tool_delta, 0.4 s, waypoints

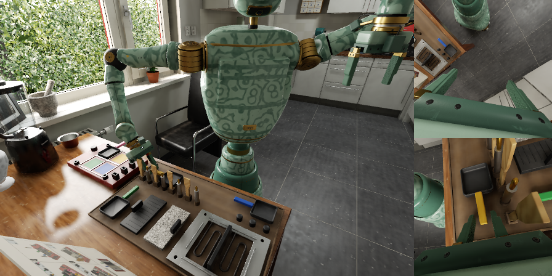R -244 568 722, 51 81 -29, -49 0 -87, 34. L 444 141 573, 0 100 0, 99 0 11, 110. Base. Camera 595, 0 49 87, 100 0 0

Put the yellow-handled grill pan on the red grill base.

R500501500500499500466 L500500500 B500500500
